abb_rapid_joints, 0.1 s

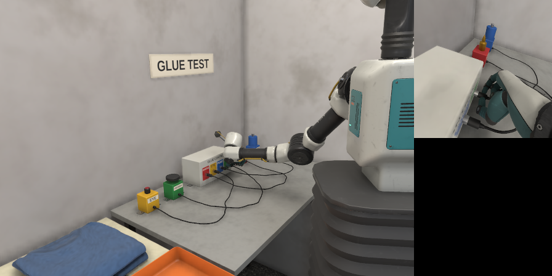R joints 24 32 57 -14 -76 120, 460 -643 42, 36 -21 -91, -50 -86 0, 2, tips 18 34 106, 19 57 108, 7 45 63, -10 42 57, -22 42 51. Torso joints 403. Base. Camera 312 785 569, 18 -95 -25, -98 -17 -4
MoveAbsJ [23.7,32.1,57.4,-13.9,-75.6,119.7], vmax, fine, tool0;
g_MoveTo 2.1;
Set_thumb [17.8,33.8,106.2];
Set_index [19.0,57.0,107.9];
Set_middle [6.5,44.8,62.8];
Set_ring [-10.3,41.6,56.6];
Set_little [-21.9,41.9,51.2];
Set_torso [402.5];
Set_base [0.0,0.0,0.0];

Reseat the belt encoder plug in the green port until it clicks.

MoveAbsJ [24.6,31.8,56.4,-14.4,-75.3,119.5], vmax, fine, tool0;
g_MoveTo 0.0;
Set_thumb [19.2,48.8,97.6];
Set_index [22.0,41.0,97.4];
Set_middle [6.5,45.0,62.7];
Set_ring [-10.6,41.8,56.5];
Set_little [-21.3,41.1,51.6];
